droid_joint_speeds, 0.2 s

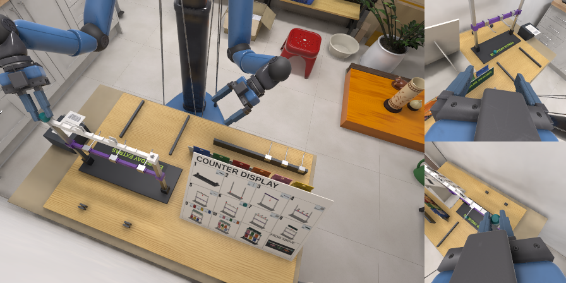R joints 14 36 98 34 -98 -34, 693 -242 1201, 60 42 -68, 58 -81 1, 21. L joints 28 9 118 59 -106 -56, 504 239 1113, 46 -69 -55, -83 -55 -1, 94. Torso joints 763. Base. Camera 985 257 1763, -48 -4 -88, -18 98 5

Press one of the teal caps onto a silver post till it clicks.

[0.00, 0.00, 0.00, 0.00, 0.00, 0.00, 1.00, 0.00, 0.00, 0.00, 0.00, 0.00, 0.00, 0.00, 0.000, 0.000, 0.000, 0.00]
